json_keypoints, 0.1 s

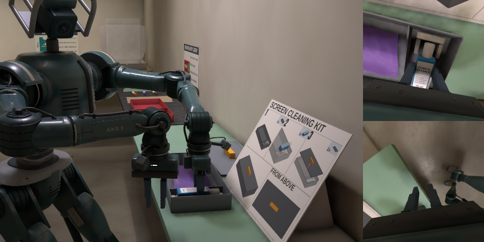R 482 -220 89, 0 0 -100, -96 -29 0, 24. L 522 -8 42, 0 1 -100, 49 -87 -1, 40. Base. Camera 895 -1108 532, -35 91 -23, 93 36 0
{"right": {"points": [481.9, -219.7, 208.5, 502.8, -213.1, 88.5, 460.5, -225.9, 88.6]}, "left": {"points": [521.7, -8.5, 161.5, 536.5, -33.9, 41.3, 507.1, 18.8, 41.7]}, "base": [0.0, 0.0, 0.000]}

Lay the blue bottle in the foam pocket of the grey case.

{"right": {"points": [481.7, -219.8, 208.5, 502.6, -213.2, 88.5, 460.3, -226.0, 88.5]}, "left": {"points": [521.7, -8.5, 155.5, 536.1, -33.0, 35.3, 507.5, 18.0, 35.7]}}
